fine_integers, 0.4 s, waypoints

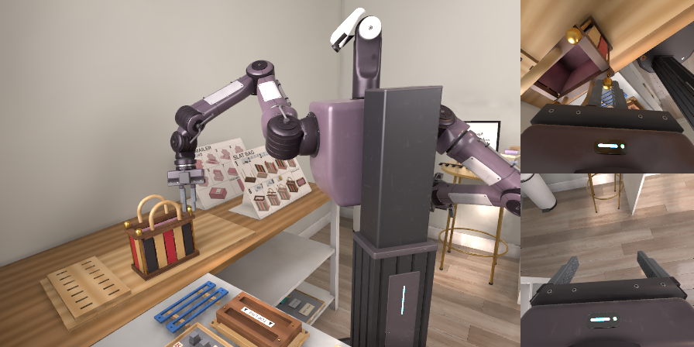R 322 -478 -6, 40 -55 -73, -81 -59 0, 110. L 188 514 185, -25 2 -97, -8 -100 0, 17. Base. Camera -743 419 542, 95 -14 -27, -16 -98 -6
32249,-47790,-582,23583,-11999,9332,11000,18790,51374,18469,-31043,1320,3913,1686,0,0,0

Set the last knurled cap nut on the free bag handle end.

32238,-47790,-567,23581,-12003,9341,11000,19479,51279,17899,-31039,1326,3903,0,3,-1,0
